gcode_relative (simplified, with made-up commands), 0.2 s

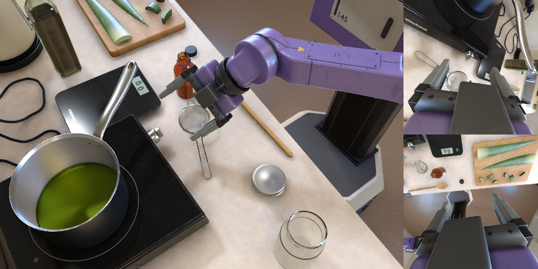R 522 -312 357, 0 0 -100, 0 -100 0, 94. L 656 -11 118, 59 -37 -72, 12 -84 53, 94. Camera 872 395 733, -30 -46 -83, -82 57 -3

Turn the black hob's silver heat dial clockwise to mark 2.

T2 G91 G1 X0.7 Y-0.8 Z-4.2 A-0.9 B0.1 C0.0 S94.0
